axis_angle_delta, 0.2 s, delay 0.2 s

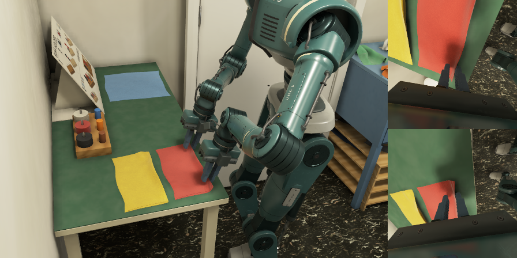R 327 4 804, 30 5 -95, -94 -18 -30, 18. L 292 178 806, 30 5 -95, -93 -18 -31, 14. Base. Camera 475 1065 1583, -12 -82 -55, -99 12 4

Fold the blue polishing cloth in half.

right position: -0.1 0.0 0.7; rotation: 0.00 1.00 0.00 0.5
left position: 0.0 0.0 0.2; rotation: 0.02 1.00 0.02 0.2; gripper: 1.8
